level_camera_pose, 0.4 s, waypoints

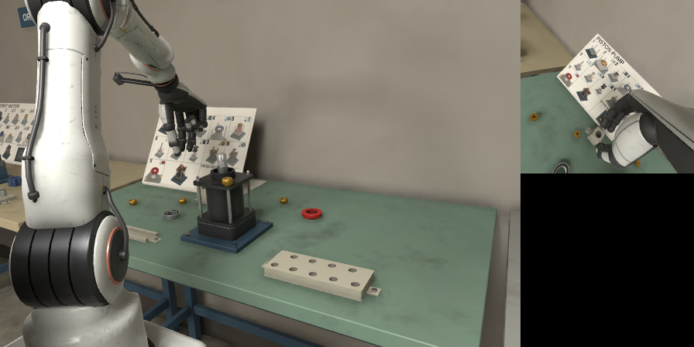R -241 242 1150, 2 100 -1, 26 1 97, 34, tips 21 39 177, 34 94 178, 9 94 178, -14 57 94, -30 55 85. Base. Camera 432, -2 28 96, 100 5 0
R440561538502600499526501597034t500500500i500500500m500500500r500500500l500500500 B500500500

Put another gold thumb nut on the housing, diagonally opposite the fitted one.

R434595548501600501485499599034
